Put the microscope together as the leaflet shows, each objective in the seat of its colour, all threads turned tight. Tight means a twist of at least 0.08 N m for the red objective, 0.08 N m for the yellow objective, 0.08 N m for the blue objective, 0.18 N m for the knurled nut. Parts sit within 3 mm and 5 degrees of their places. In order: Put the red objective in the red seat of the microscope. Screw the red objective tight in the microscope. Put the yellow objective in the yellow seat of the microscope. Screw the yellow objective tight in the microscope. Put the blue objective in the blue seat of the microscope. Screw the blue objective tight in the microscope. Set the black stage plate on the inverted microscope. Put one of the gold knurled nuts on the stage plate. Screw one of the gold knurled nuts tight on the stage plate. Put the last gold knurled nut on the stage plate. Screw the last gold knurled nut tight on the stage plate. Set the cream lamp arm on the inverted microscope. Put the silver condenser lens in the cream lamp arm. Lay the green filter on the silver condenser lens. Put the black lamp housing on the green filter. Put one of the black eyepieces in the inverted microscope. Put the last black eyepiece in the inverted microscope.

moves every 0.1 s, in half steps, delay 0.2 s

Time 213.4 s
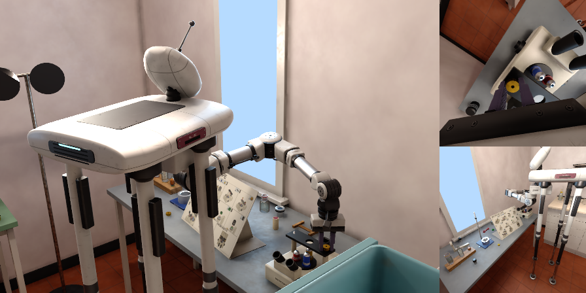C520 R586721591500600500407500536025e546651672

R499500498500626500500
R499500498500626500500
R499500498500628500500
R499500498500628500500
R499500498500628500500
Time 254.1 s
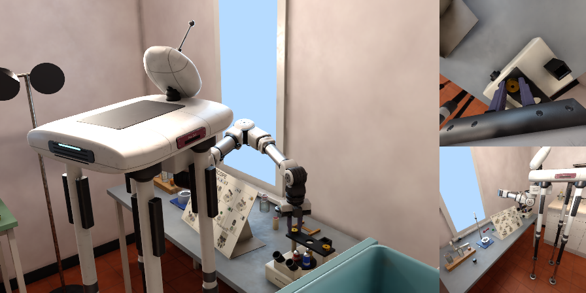C520 R563721621500600500599500510025e521643699

R500500500500610500500
R500500500500624500500e500520504
R500500500500626500500
R500500500500628500500
R500500500500628500500
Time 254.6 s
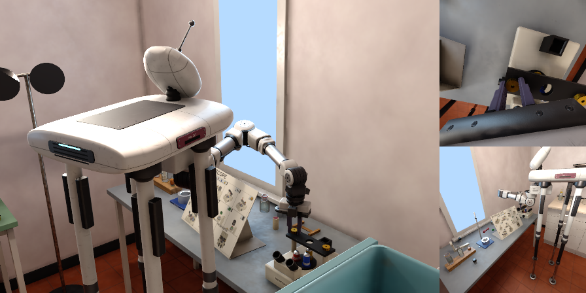C520 R563721621500600500573500431025e521647700

R500500500500626500500
R500500500500626500500
R500500500500626500500
R502500499500628500500
R502500499500628500500e501514502
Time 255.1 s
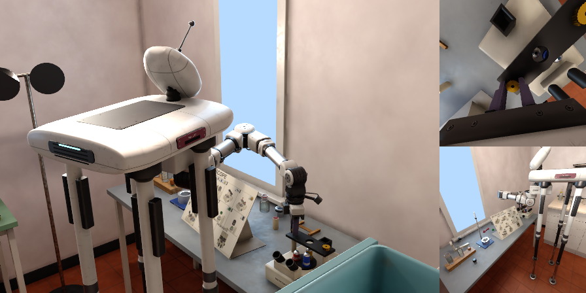C520 R563721621500600500483500401025e521649700

R502500499500628500500
R500500500500626500500
R500500500498626501500
R500500500498626501500
R500500500500628500500
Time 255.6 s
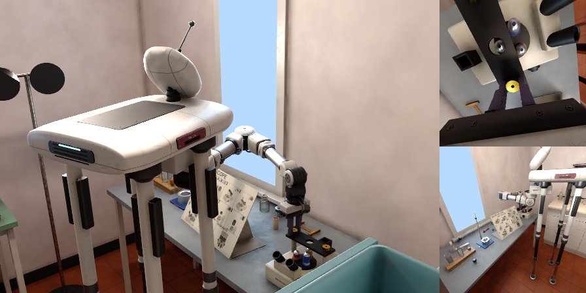C520 R563721622500600501405500469025e521651701

R500500500500628500500
R500500500500628500500
R499500498500626500500e501514502
R499500498500626500500
R499500498500626500500
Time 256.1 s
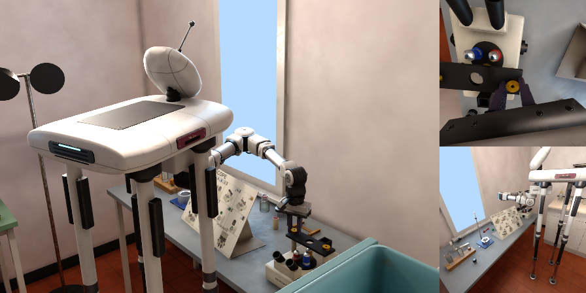C520 R563721622500600500437500578025e521653701

R500500500500628500500
R500500500500628500500
R500500500500628500500
R500500500500626500500
R500500500500600500500e500508500
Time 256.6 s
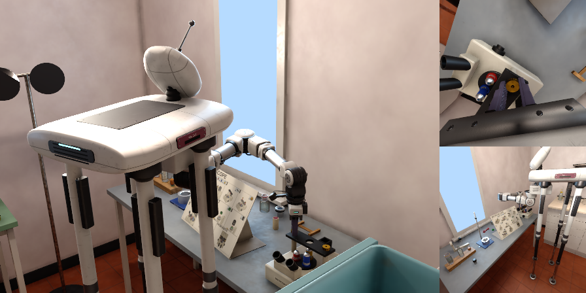C520 R563722621500600500530500595025e521655701

R500500500500554500500
hold
hold
hold
R500500500500500500510
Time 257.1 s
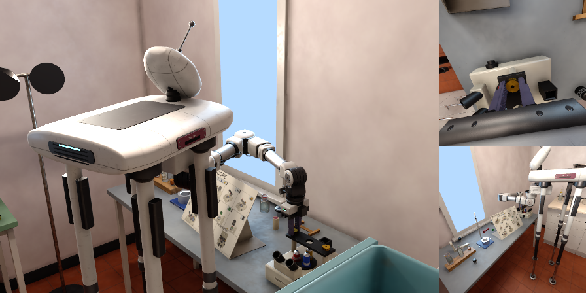C520 R563722621500600500577500564025e521656701

hold
hold
hold
R500500500500474500500
R500500500500428500500
R500500500500390500500
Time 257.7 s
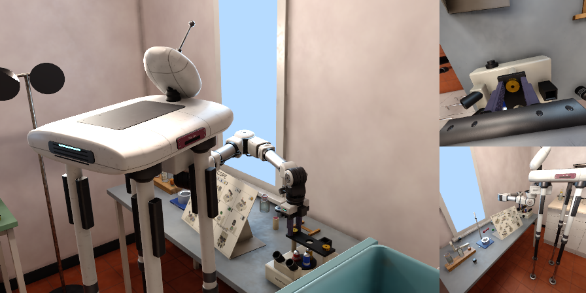C520 R563722621500600500576500565035e521656701

R500500500498374501500
R500500500498372501500
R500500500500372500500e500498500
R500500500500374500500
R499500498500374500500
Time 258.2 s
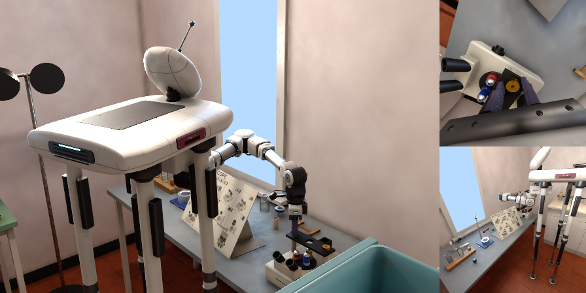C520 R563722622500600500491500600035e520654701

R500500500500372500500
R500500500500372500500
R500500500498372501500
R500500500498374501500
R500500500500374500500e500498500
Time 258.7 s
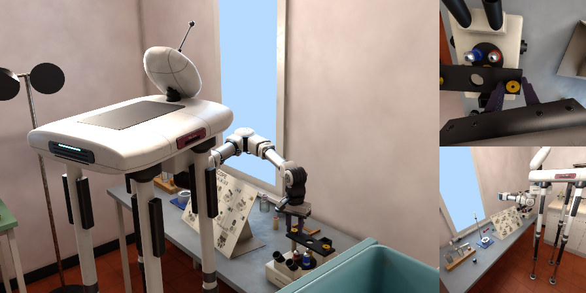C520 R563722621500600500407500537035e521652701

R500500500501374502500
R500500500500372500500
R500500500500372500500
R500500500500372500500
R500500500500374500500
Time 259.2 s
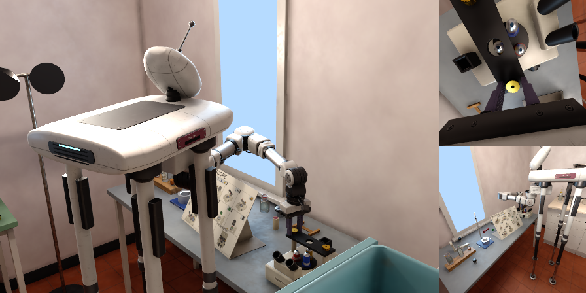C520 R563722621500600500424500435035e521651701

R500500500500374500500
R500500500500374500500
R500500500500398500480e500498500
R500500500500444500500
hold
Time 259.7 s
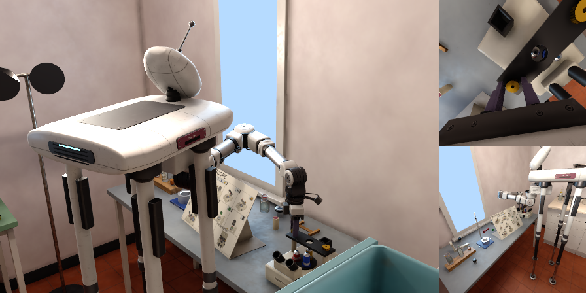C520 R563722621500600500522500403035e521648700

hold
hold
hold
R500500500500526500500
R500500500500568500500
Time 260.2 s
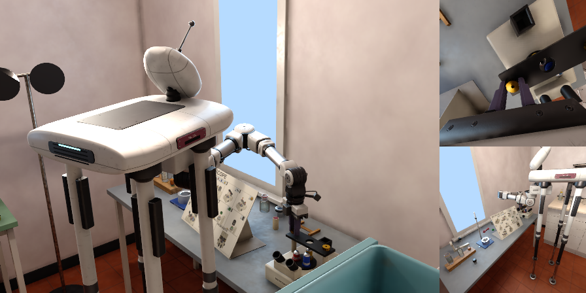C520 R563722621500600500536500407025e521648700

R500500500500604500500
R500500500500618500500
R500500500500620500500
R500500500500618500500
R500500500500618500500
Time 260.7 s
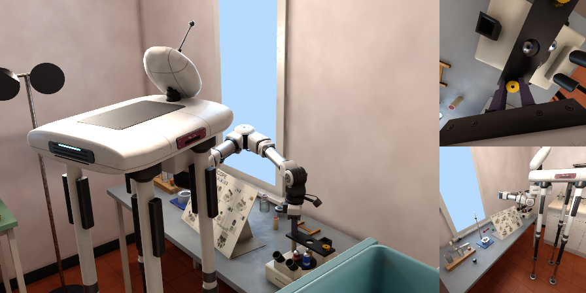C520 R563722621500600500458500409025e521650700

R500500500500620500500
R500500500500620500500
R500500500500620500500e501516502
R500500500500620500500
R500498500500620500500
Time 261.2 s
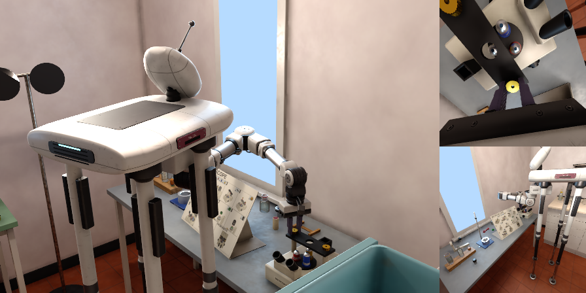C520 R563722621500600500401500489025e521652701

R500498500500618500500
R500498500500618500500
R500498500500620500500
R500498500500620500500
R500500500500620500500
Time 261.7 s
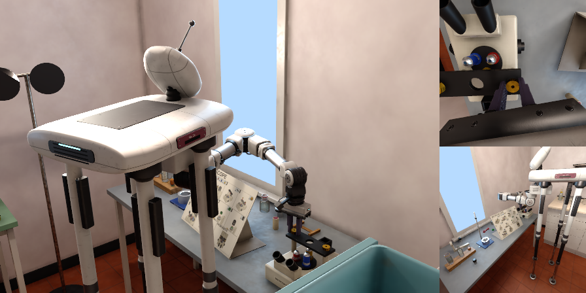C520 R563722622500600500439500579026e521654701

R500500500500620500500
R500500500500622500500e499514503
R500500500500622500500
R500500500500596500500
R500500500500552500500
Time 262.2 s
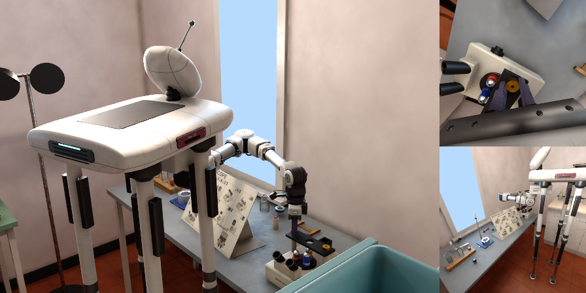C520 R563721622500600500536500593026e521656701

hold
R500500500500502500500
hold
R500500500500504500500
R500500500500516500500
R500500500500526500500
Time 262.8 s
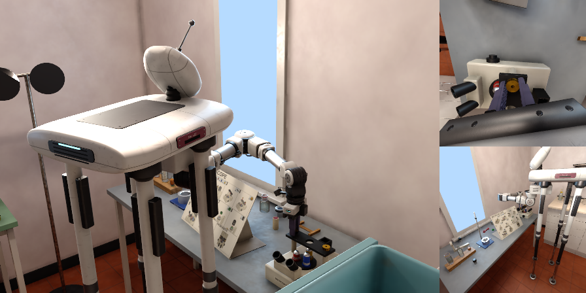C520 R563721622500600500557500582025e521656701

R500500500500522500500
hold
hold
hold
R500500500500516500500
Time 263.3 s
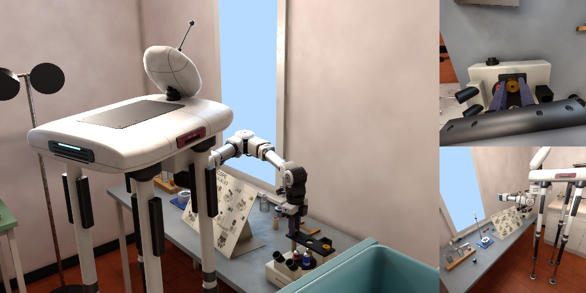C520 R563721622500600500567500575024e521656701

R500500500500530500500
R500500500500526500500
hold
hold
R500500500500502500512
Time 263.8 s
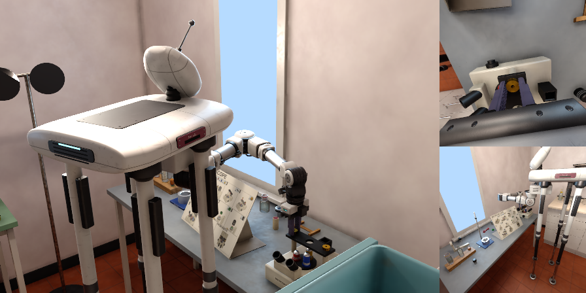C520 R563721622500600500576500565025e521656701

hold
hold
hold
hold
R500494500
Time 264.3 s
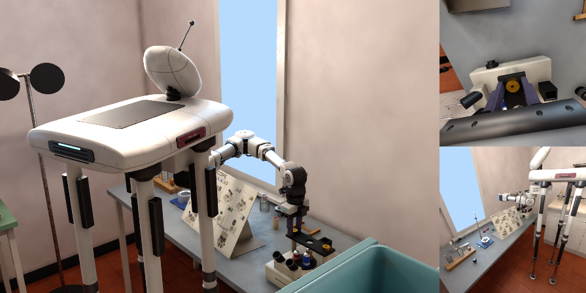C520 R563721622500600500577500564037e521656701

R500484500500498500500
R498470510497492499500
R494458523495484498518
R487448548489470497500
R480446569485458497500
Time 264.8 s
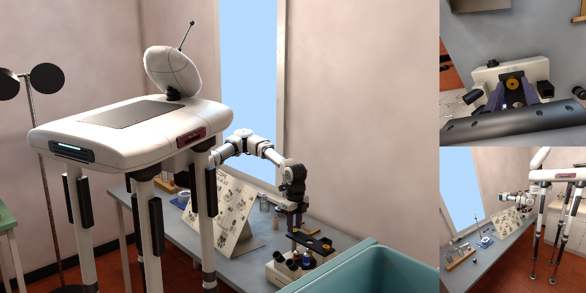C520 R562715624501600498572501570037e518653703

R473448594481446499500
R469452607479440500500
R466456615476438502500
R468458619477438503500
R467460622476438506500
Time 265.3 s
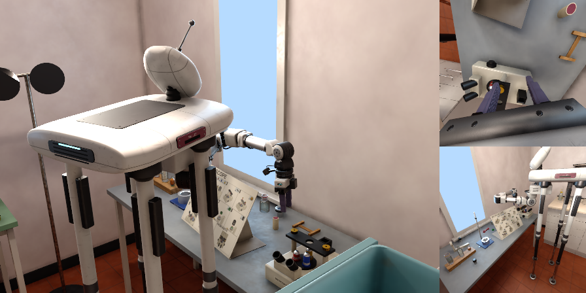C520 R555702649507598482531515594055e486654717

R467460622475438509500
R467458622473438510500
R466458620473440512500
R466460620472442515500
R466460620473442517500
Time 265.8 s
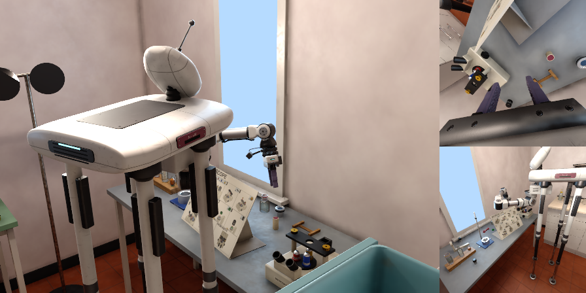C520 R547692680513593465478537590055e455658718

R466460620471442518500
R468460614472446520500
R472466601475454518500
R477472580481464515500
R485482553487476509500
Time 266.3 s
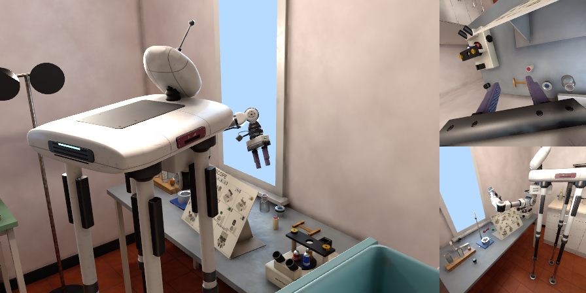C520 R539682707519585451436549560055e443657716

R493490529492486506500
R498498513
hold
hold
hold
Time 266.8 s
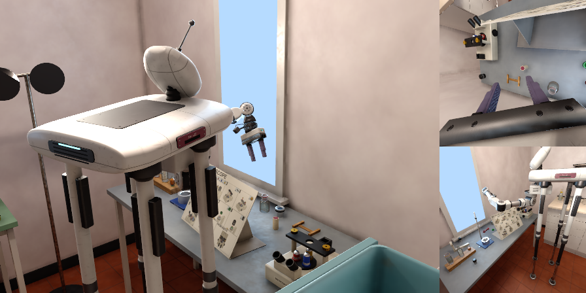C520 R537680713520583448429549551055e443656716

B500501500
B501504500
B503507500
B504512500
R500500500 B505516500
B506520499
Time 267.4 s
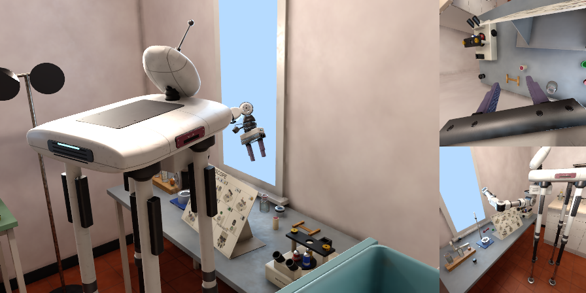C520 R535680716520583448430549551055e441656718

B508523499
B509527499
B510530500
B510534500
B511537500
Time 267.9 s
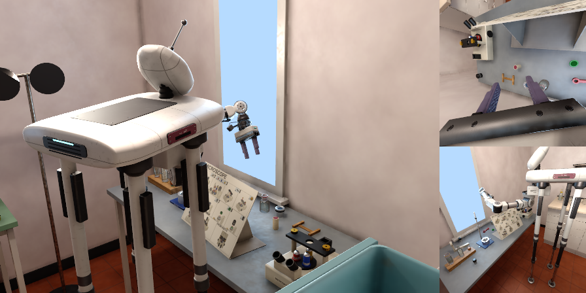C520 R528680725520583448430549552055e434656728

B512539499
B514541499
B514543499
B515545499
B515546499
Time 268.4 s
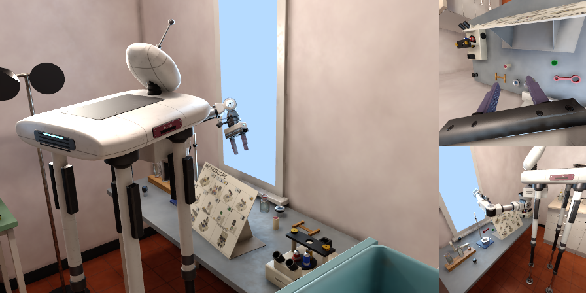C520 R514680743520583448430549552055e421656744

B515548499
B515548499
B515549499
B516548500
B516548500
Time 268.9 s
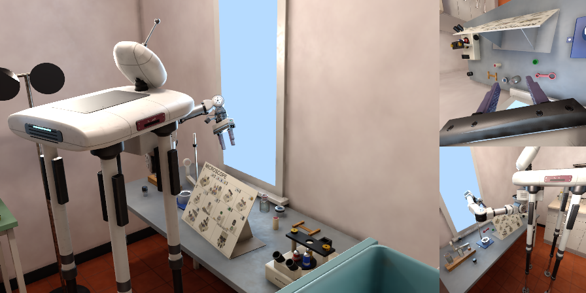C520 R499680762520583448430549552055e406656764

B515547499
B514546499
B514545499
B514543500
B513541499
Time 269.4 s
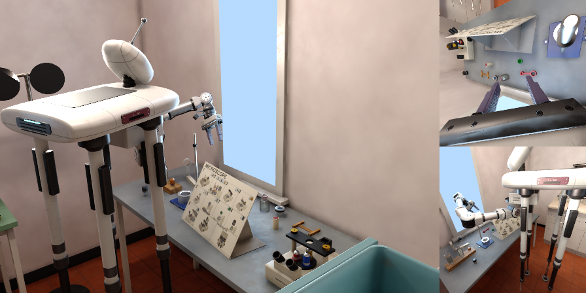C520 R486680779520583448430549552055e391656783

B512538499
B512535499
B511532500
B510529500
B508526499
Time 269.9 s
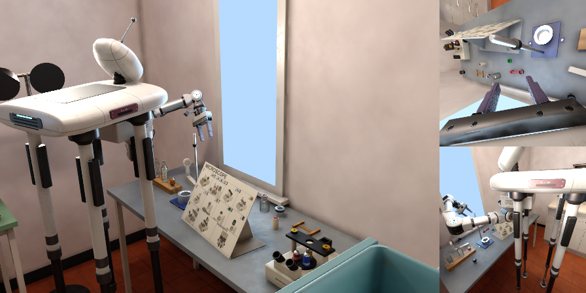C520 R474680795520583448430549552055e379656799

B507522499
B505519500
B504515500
B503511500
B502506500
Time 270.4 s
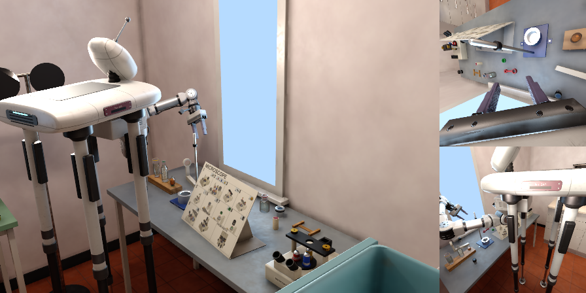C520 R467680804520583448430549552055e372656808

hold
hold
R496508509499496503500
R489518522496492505500
R479536541491484509500
